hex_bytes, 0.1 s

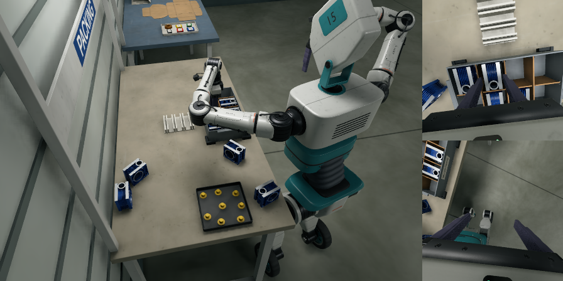R 493 710 1234, 0 100 0, 90 0 44, 128. L 1 933 1188, -1 100 0, -20 0 98, 60. Base. Camera 1038, -1 70 72, 100 1 0

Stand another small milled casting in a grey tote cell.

80080080080080080000080080080080080080088B800800800
